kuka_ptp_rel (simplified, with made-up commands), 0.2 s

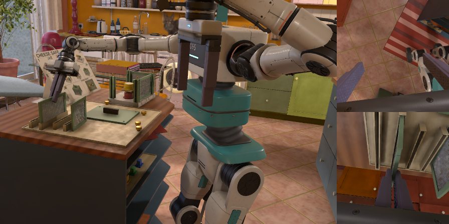R joints 76 55 -74 70 -75 66 136, 623 -310 973, 34 46 -82, -81 59 0, 5. L joints 151 76 -115 115 -61 115 -137, 310 370 1170, 0 0 -100, 0 -100 0, 128. Torso joints 392. Base. Camera 618 1008 1356, -34 -88 -32, -94 34 5

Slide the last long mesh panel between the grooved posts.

R: PTP_REL {A1 0.30, A2 0.05, A3 0.04, A4 0.10, A5 -0.02, A6 0.29, A7 0.20}
R: GRIP(0.4)
